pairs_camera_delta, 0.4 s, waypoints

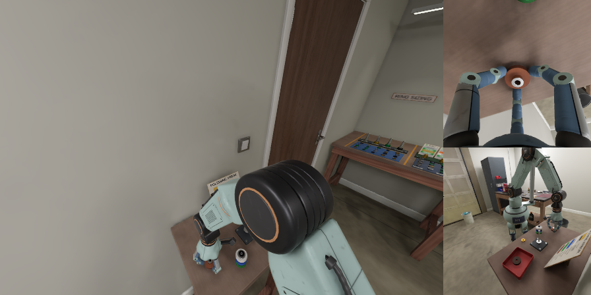R -47 464 605, 0 89 46, -40 42 -82, 44, tips 0 -29 147, 27 16 146, -26 15 147. Base. Camera 702, 0 -89 -45

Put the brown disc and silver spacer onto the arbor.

position x=+0 y=+0 z=+0 grip=-19 thumb thumb_x=+0 thumb_y=+14 thumb_z=-5 index index_x=-18 index_y=-10 index_z=-7 middle middle_x=+17 middle_y=-10 middle_z=-7 | base forward=+0 left=+0 turn_left=+0.0
